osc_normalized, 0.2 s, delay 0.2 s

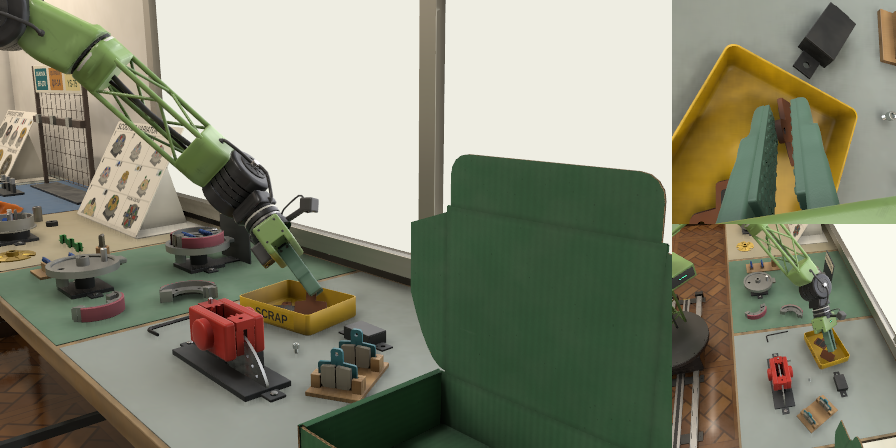R 1093 132 44, 63 -35 -69, 3 -88 47, 12. Base. Camera 1285 -922 395, -15 97 -21, 99 15 -2

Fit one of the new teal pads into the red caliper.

[0.000, 0.001, 0.018, 0.000, 0.000, 0.000, 0.54, 0.000, 0.000, 0.000]
